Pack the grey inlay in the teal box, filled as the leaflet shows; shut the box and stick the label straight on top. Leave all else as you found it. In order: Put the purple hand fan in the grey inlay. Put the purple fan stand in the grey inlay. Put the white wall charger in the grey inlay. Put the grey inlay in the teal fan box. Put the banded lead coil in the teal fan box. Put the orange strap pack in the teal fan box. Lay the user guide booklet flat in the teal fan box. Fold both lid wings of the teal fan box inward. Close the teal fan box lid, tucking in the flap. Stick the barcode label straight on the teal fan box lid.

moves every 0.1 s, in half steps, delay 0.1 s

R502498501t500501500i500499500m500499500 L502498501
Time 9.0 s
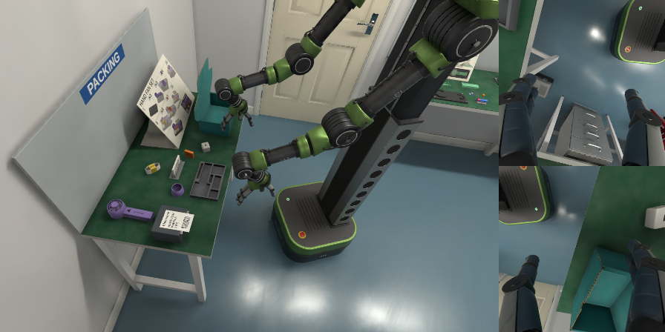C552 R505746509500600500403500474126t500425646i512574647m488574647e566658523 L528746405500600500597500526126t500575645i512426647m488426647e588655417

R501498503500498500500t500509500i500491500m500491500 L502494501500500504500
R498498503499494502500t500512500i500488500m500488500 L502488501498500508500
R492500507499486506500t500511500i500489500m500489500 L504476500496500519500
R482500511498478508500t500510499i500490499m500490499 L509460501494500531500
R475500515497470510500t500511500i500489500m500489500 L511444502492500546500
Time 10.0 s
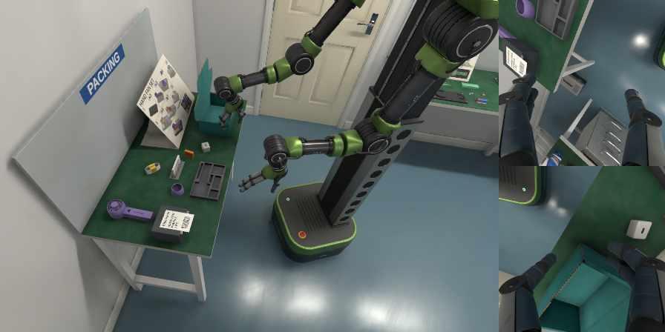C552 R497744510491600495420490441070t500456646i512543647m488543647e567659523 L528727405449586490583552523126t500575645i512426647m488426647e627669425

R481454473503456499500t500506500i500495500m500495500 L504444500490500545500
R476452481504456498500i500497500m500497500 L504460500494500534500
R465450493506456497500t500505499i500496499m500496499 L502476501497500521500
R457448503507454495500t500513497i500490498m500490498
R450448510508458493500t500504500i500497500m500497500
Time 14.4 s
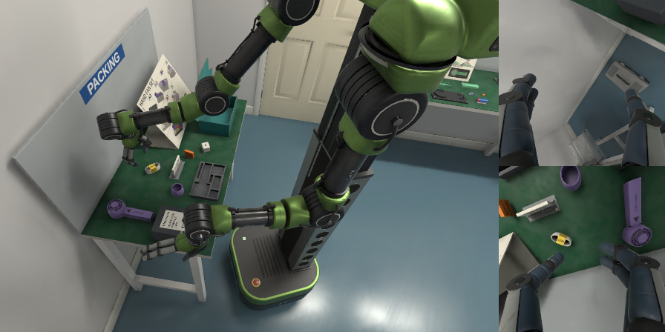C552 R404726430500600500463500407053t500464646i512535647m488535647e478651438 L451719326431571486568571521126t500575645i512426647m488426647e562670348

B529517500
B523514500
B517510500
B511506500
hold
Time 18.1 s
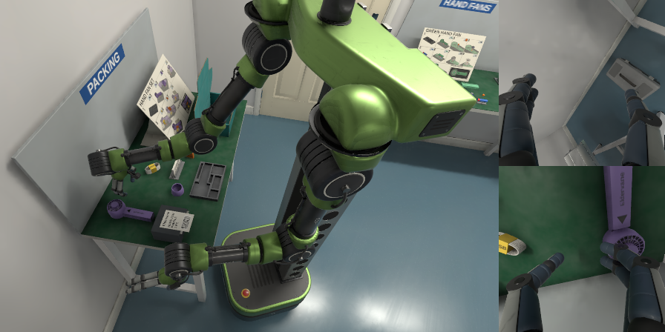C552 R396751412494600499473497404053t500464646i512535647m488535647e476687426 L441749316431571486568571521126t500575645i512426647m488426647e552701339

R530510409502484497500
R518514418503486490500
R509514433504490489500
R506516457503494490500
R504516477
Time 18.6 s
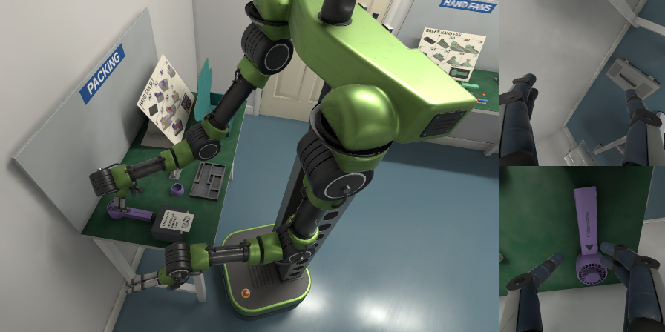C552 R401754395498600500483500402053t500464646i512535647m488535647e473682418 L441749316431571486568571521126t500575645i512426647m488426647e552701339

R504514493499498497500
R503508499
R502504501
hold
R502500501
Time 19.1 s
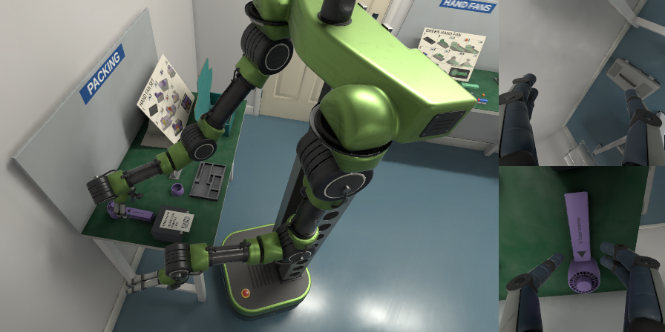C552 R401756393500600500484500401053t500464646i512535647m488535647e472681417 L441749316431571486568571521126t500575645i512426647m488426647e552701339

hold
hold
R502502501
R501504503
R501510503
R498516503
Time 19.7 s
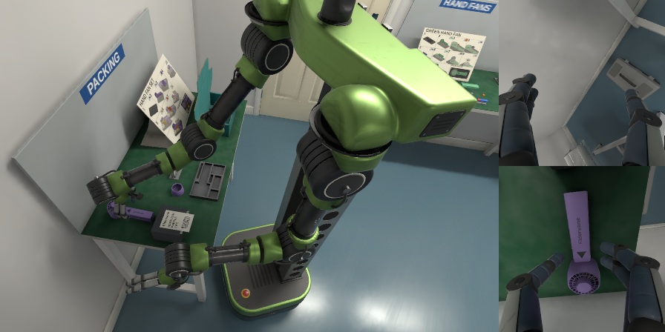C552 R401757393500600500484500401053t500464646i512535647m488535647e472681417 L441749316431571486568571521126t500575645i512426647m488426647e552701339

R498522503
R497528505500502500500t500504500i500496500m500496500
R498530503t500504499i500497499m500497499
R501530503t500510498i500493499m500493499
R503524502t500503500i500498500m500498500
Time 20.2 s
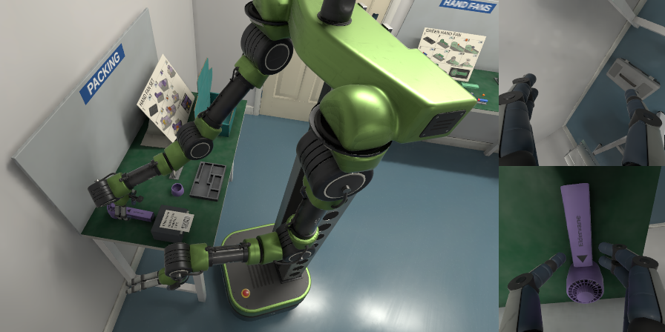C552 R400764394500600500483500401043t500471645i512531646m488531646e469678415 L441749316431571486568571521126t500575645i512426647m488426647e552701339

R502516501t500508498i500494499m500494499
R502508501t500497501i500500501m500500501
hold
hold
Rt500504500i500496500m500496500
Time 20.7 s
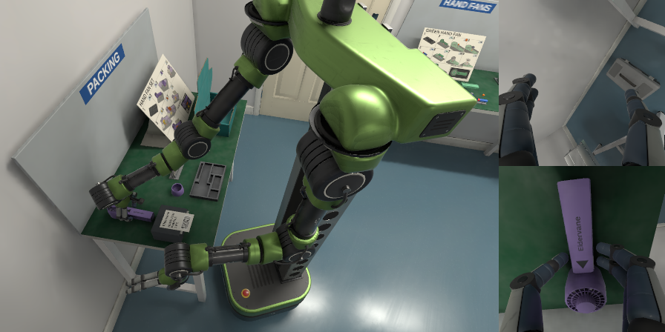C552 R400766394500600500483500401043t500470645i512530647m488530647e467677415 L441749316431571486568571521126t500575645i512426647m488426647e552701339

Rt500505500i500495500m500495500
Rt500505500i500495500m500495500
Rt500505500i500495500m500495500
Rt500502500i500498500m500498500
Rt500506499i500495499m500495499
Rt500512496i500490497m500490497
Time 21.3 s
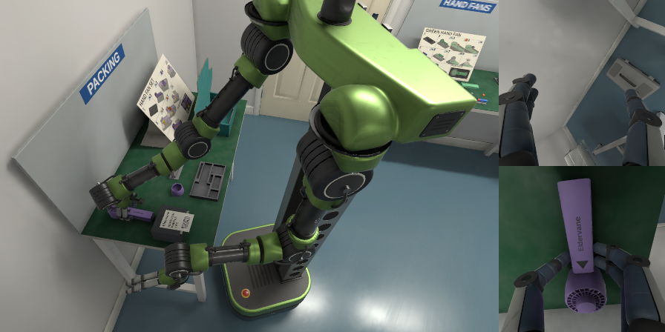C552 R400766394500600500483500401030t500476645i512523647m488524647e468677415 L441749316431571486568571521126t500575645i512426647m488426647e552701339

Rt500518493i500486495m500486495
Rt500516494i500487496m500487496
Ri500487496m500487496
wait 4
R502496501
hold
hold
R502492501 L509498496500498500500
R502488501 L521498491500496500500
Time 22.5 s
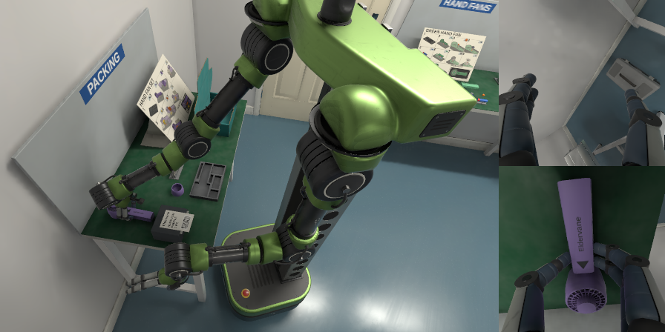C552 R400765394500600500483500401028t500477645i512523646m488523646e468677415 L441749316431571486568571521126t500575645i512426647m488426647e552701339

R502478501 L540498479500492500500
R502470501500498500500 L559500470500486500500
R503458499500494500500 L581500457500482500500
R505452499500486500500 L594500450500478500500
R509450496500472500500 L593498452500478500500
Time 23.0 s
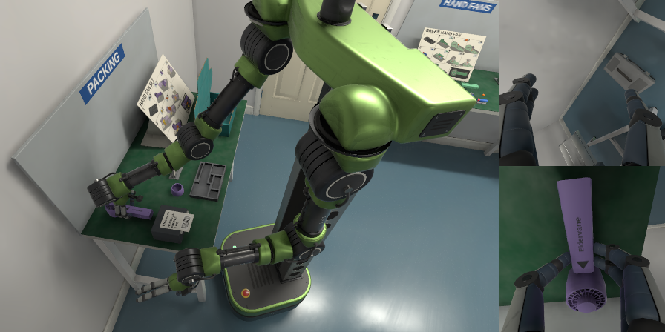C552 R400759393501600500486500401028t500477645i512523646m488523646e471680416 L454749308432571479565570528126t500575645i512426647m488426647e562700342

R512450491499456502500 L582498458500480500500
R517454487499444502500 L560498468498486499500
R519458483500436500500 L540500479497490501500
R523462484500432500500 L522500490
R525464480500430500500 L511500497500496500500
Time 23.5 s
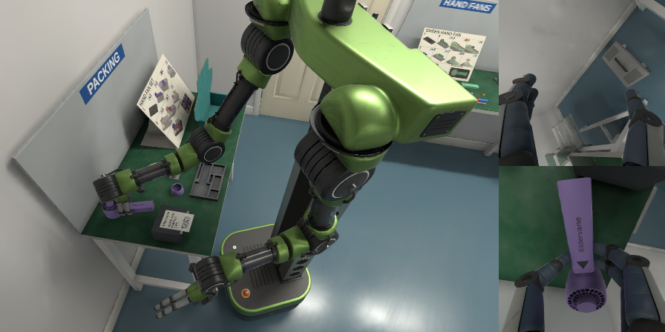C552 R403750390501600500526499403028t500477645i512523646m488523646e481687419 L466749301435571472562571534126t500575645i512426647m488426647e570699347

R530466480499432502500
R534468478499432502500
R536468477499432502500
R538466474500432500500
R539462472500432500500
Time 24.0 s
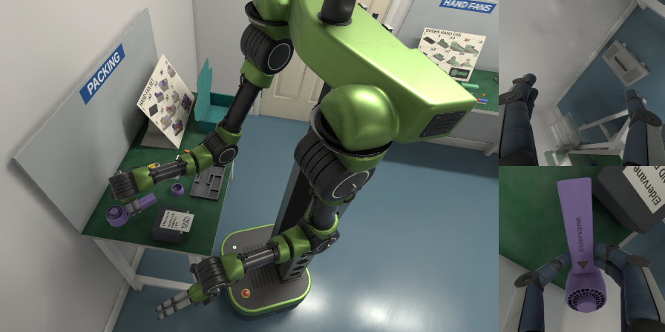C552 R410743385500600500570499428028t500477645i512523646m488523646e492693423 L466749301435571472562570535126t500575645i512426647m488426647e570699347

R541458468500432500500
R543456462499430502500
R544456456499432502500
R545460450499434502500
R544466444500440500500
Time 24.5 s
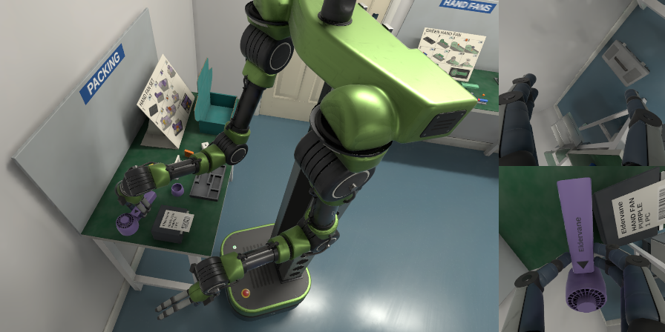C552 R419734377500600500596500471028t500477645i512523646m488523646e500696426 L466749301435571472562570535126t500575645i512426647m488426647e570699347

R537474445498448499500
R530480448498456499500
R522486462498468499500
R517490475497478501500
R510494487 L502498501
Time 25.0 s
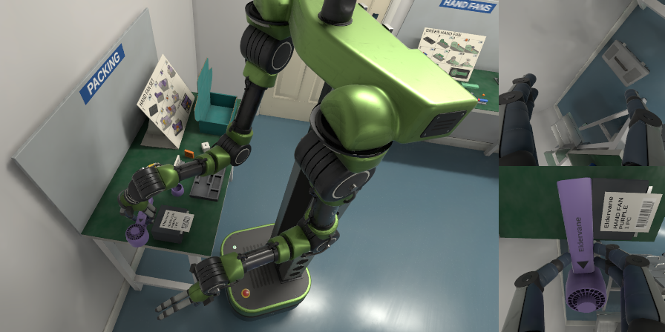C552 R425730367500600500600500502028t500477645i512523646m488523646e502697425 L466749301435571472562570535126t500575645i512426647m488426647e570699347

hold
hold
hold
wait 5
R501498503 B499498497
B493491489
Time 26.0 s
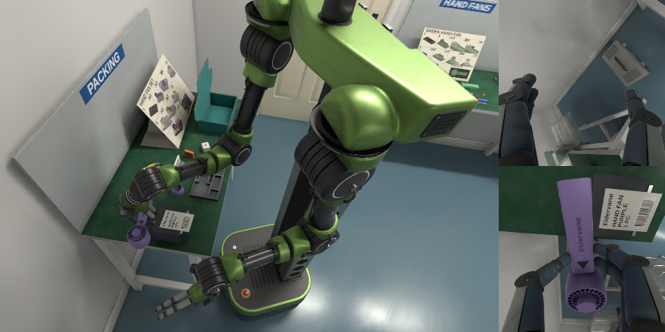C552 R425730366500600499600500503028t500477645i512523646m488523646e503697426 L466749301435571472562570535126t500575645i512426647m488426647e570699347

R502498504500500500500 B483481477
R504496509 B474472465
B466464455
B460458448
B457454444
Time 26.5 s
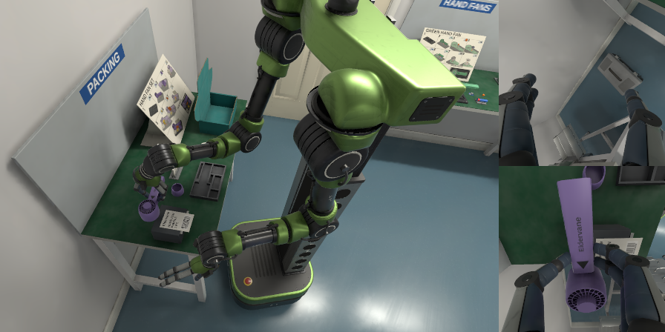C552 R433730403500600500599500490028t500477645i512523646m488523646e518697452 L464749333432571481566570526126t500575645i512426647m488426647e574698364

B456453442
B457455443
B460459447
B466464454
B473470463
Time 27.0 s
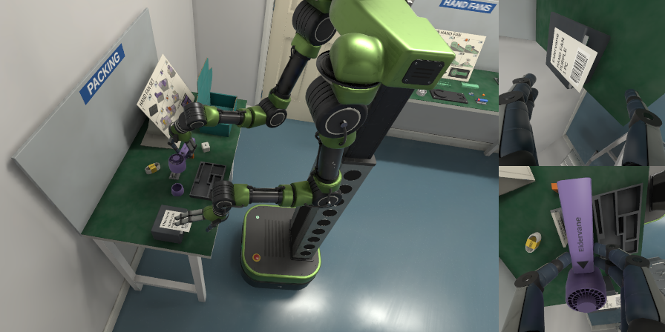C552 R453730455500600499596500470028t500477645i512523646m488523646e545697485 L470749380429571495570571512126t500575645i512426647m488426647e583699388

B481479474
B490489486
hold
hold
hold
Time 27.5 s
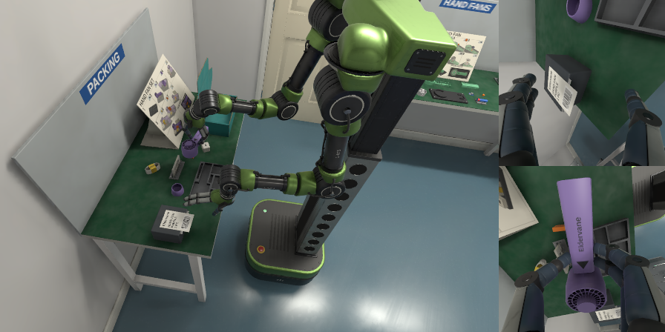C552 R459730466500600500594500466028t500477645i512523646m488523646e553697492 L472749391429571499570570509126t500575645i512426647m488426647e586699394

hold
hold
hold
hold
hold
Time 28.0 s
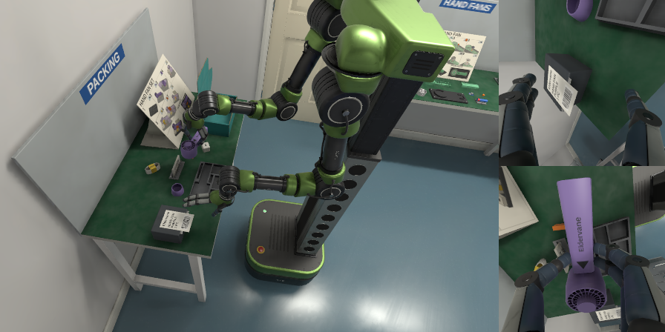C552 R459730467500600500594500466028t500477645i512523646m488523646e553697492 L473749391429571499570571509126t500575645i512426647m488426647e586699394

hold
hold
hold
hold
R507506492500498500500
